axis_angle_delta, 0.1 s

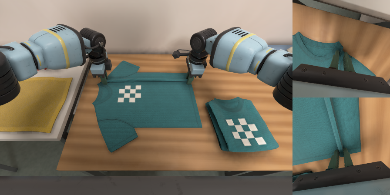R 646 -203 15, 1 1 -100, 100 -1 1, 15. L 646 195 14, 0 1 -100, 100 0 0, 15. Base. Head 0 54. Camera 181 0 514, 59 0 -81, 0 -100 0

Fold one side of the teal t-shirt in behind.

right position: 0.1 0.0 -0.2; rotation: -0.02 1.00 0.01 0.5; gripper: 0.9
left position: 0.0 0.0 -0.2; gripper: 1.0
head: -0.1 0.0
